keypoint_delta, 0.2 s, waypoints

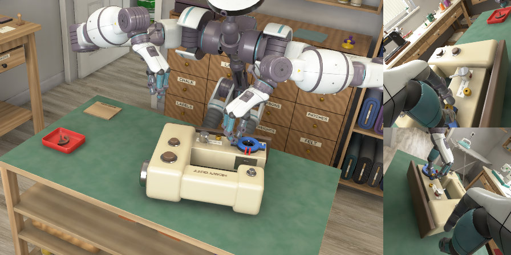R -67 670 1331, -1 100 0, 62 0 -79, 5, tips 22 40 153, 24 77 155, 9 54 93. L 202 737 1194, 0 100 -2, 78 1 62, 6, tips 22 -42 153, 34 -69 155, 8 -68 155. Base. Camera 874, 4 52 86, 100 -8 0

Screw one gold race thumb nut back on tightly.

R500500500500500500500500500t500500500m500500500 L504501497494500489496500520t498485495i498510496m500508496 B500500500
